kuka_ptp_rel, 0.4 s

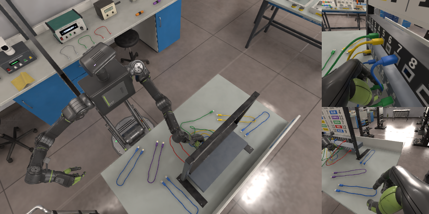R joints -20 63 52 102 112 -91 6, 329 -425 287, -12 63 -77, 98 18 -1, 14, tips 15 26 124, 15 67 125, 6 44 74, -10 40 66, -22 39 60. L joints 44 6 -28 66 -26 -86 124, 677 236 104, 65 1 -76, 1 -100 0, 1, tips 14 -36 124, 16 -59 126, 7 -45 63, -10 -43 56, -22 -42 51. Torso joints 450. Base. Camera 808 -169 1322, -40 29 -87, 66 75 -6

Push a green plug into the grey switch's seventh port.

R: PTP_REL {A1 0.00, A2 0.00, A3 -0.01, A4 -0.05, A5 0.01, A6 -0.01, A7 -0.04}
R: GRIP(14.3)
L: PTP_REL {A1 0.51, A2 -0.47, A3 -0.08, A4 -1.06, A5 -0.17, A6 0.31, A7 0.27}
L: GRIP(0.0)
L: SET_thumb({thumb_x 0.8, thumb_y -2.9, thumb_z -0.7})
L: SET_index({index_x 0.9, index_y 4.1, index_z -1.7})
